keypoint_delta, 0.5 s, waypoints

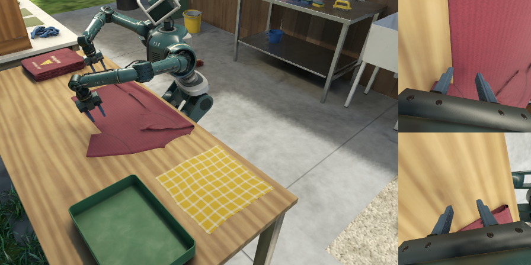R -610 865 1697, 22 97 12, 87 -25 44, 51. L -497 867 1211, 23 97 12, 86 -26 43, 48. Base. Camera 926, 0 62 78, 100 0 0

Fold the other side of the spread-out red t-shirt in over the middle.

R451499334459492469449521493 L553500343452522491462494467 B500500500
